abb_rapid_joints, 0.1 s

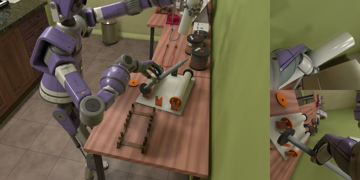R joints 70 53 -68 134 28 -59 -6, 461 -84 236, 75 -17 -64, 26 96 5, 17, tips 15 31 124, 21 63 125, 4 63 125, -12 62 121. L joints 108 19 -60 32 138 -78 34, 584 29 561, -48 -88 -5, -86 46 21, 15, tips 15 -32 122, 21 -65 124, 4 -59 124, -13 -63 120. Torso joints 528. Base. Camera 409 -1053 954, -5 77 -64, 100 6 -1
T_ROB_R: MoveAbsJ [69.7,52.8,-67.7,133.8,28.1,-58.8,-5.8], vmax, fine, tool0;
T_ROB_R: g_MoveTo 16.6;
T_ROB_R: Set_thumb [15.1,31.1,123.9];
T_ROB_R: Set_index [20.7,62.7,125.1];
T_ROB_R: Set_middle [3.6,62.7,125.0];
T_ROB_R: Set_ring [-12.4,62.3,121.2];
T_ROB_L: MoveAbsJ [108.1,18.8,-59.5,31.8,138.5,-77.8,34.3], vmax, fine, tool0;
T_ROB_L: g_MoveTo 15.3;
T_ROB_L: Set_thumb [15.2,-31.5,121.9];
T_ROB_L: Set_index [20.8,-64.9,123.6];
T_ROB_L: Set_middle [4.2,-58.7,124.0];
T_ROB_L: Set_ring [-12.6,-63.2,119.5];
Set_torso [527.6];
Set_base [0.0,0.0,0.0];

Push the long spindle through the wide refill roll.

T_ROB_R: MoveAbsJ [65.4,41.3,-71.0,127.7,7.9,-60.6,-4.5], vmax, fine, tool0;
T_ROB_R: g_MoveTo 1.7;
T_ROB_R: Set_thumb [15.1,51.0,117.0];
T_ROB_R: Set_index [20.2,51.6,121.4];
T_ROB_R: Set_middle [3.9,57.8,123.1];
T_ROB_R: Set_ring [-12.2,60.6,120.7];
T_ROB_L: MoveAbsJ [107.5,18.5,-59.6,33.4,138.1,-76.0,35.1], vmax, fine, tool0;
T_ROB_L: g_MoveTo 0.2;
T_ROB_L: Set_thumb [18.2,-51.9,115.6];
T_ROB_L: Set_index [20.1,-48.7,118.7];
T_ROB_L: Set_middle [4.2,-57.3,123.6];
T_ROB_L: Set_ring [-12.3,-60.0,118.5];
